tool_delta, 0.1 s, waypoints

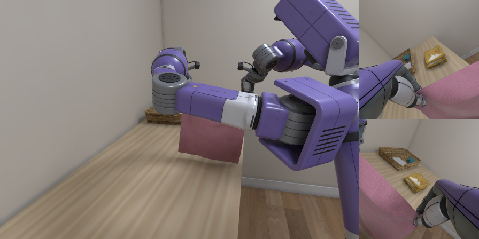R 260 234 961, -9 99 10, 1 -10 99, 0, tips 13 40 125, 18 53 126, 3 49 126, -13 47 121. L 28 229 1027, 5 99 10, -20 10 -97, 0, tips 15 -39 126, 19 -53 126, 4 -50 127, -13 -48 122. Base. Camera 1333, -1 30 95, 100 3 0

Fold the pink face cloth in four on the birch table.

R488517511499500500500t504526489i502483493m501492496r500500500 L504485532500500499500t503472489i501514494m501510495r500499500 B500500500
